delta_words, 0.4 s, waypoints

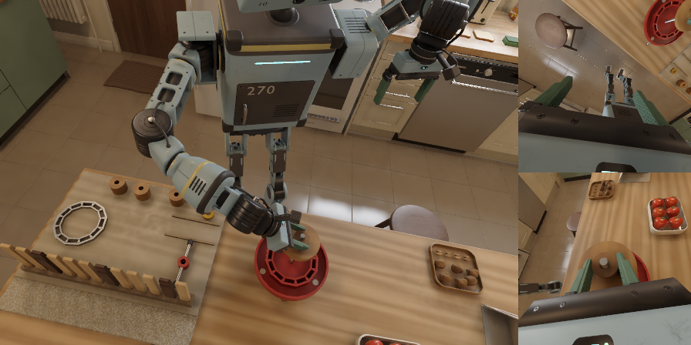R 184 758 370, 76 65 6, 8 -1 -100, 43. L 412 492 651, 0 100 0, -98 0 -20, 110. Base. Camera 986, 7 79 61, 100 -9 0

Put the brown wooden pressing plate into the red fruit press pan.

R left 1 down 79 tipaway 0 close 10 L right 0 B500500500
